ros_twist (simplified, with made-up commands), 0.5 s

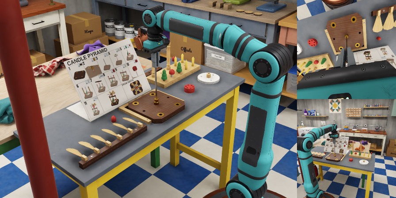R 580 -3 237, 0 0 -100, 1 100 0, 7. Base. Camera -463 1129 904, 61 -63 -48, -73 -68 -3

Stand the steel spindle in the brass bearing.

twist: {linear: {x: 0.000, y: 0.000, z: 0.004}, angular: {x: 0.00, y: 0.00, z: 0.01}}
gripper: {position: 0.026}
cmd_vel: {linear: {x: 0.000, y: 0.000}, angular: {z: 0.000}}
